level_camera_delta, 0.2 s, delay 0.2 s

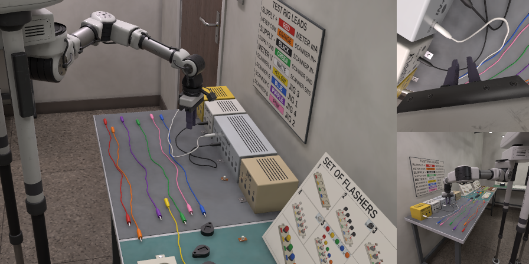R 15 862 1662, 1 100 0, -40 1 -92, 19. Base. Camera 946, 2 47 88, 100 -5 0

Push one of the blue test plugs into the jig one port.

R511500399500526500500 B500500500
